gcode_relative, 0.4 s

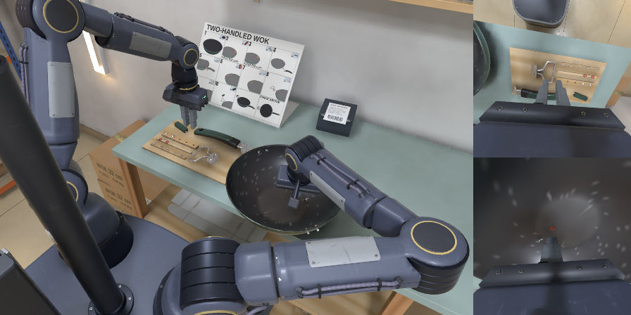R 466 -195 42, 29 10 -95, -32 95 0, 0. L 466 163 154, 0 0 -100, -7 100 0, 14. Base. Camera -153 -374 746, 63 38 -67, 52 -85 0

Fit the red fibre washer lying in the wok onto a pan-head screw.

T1 G91 G1 X-0.1 Y0.1 Z-4.1 A0.0 B0.0 C0.0 S4.3
T2 G91 G1 X0.4 Y-0.5 Z-0.8
